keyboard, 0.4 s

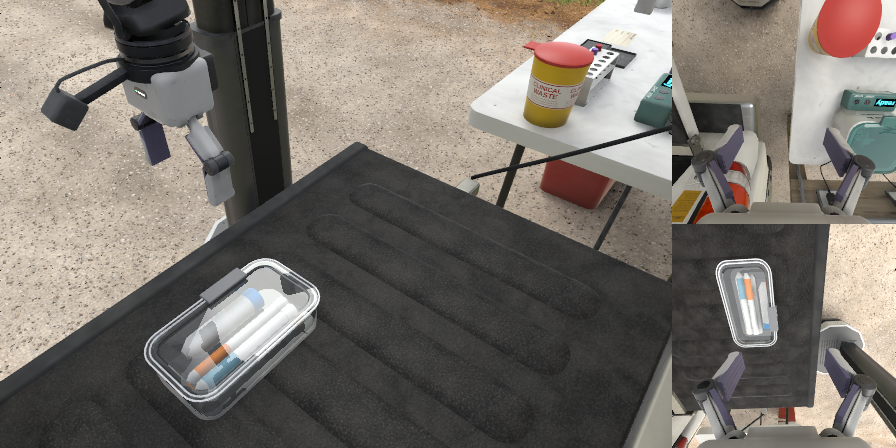R -157 321 432, 0 100 0, -75 0 66, 96. L 529 296 883, 0 100 0, 64 0 76, 96. Camera 528, 0 67 75, 100 1 0

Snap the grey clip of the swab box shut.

esc
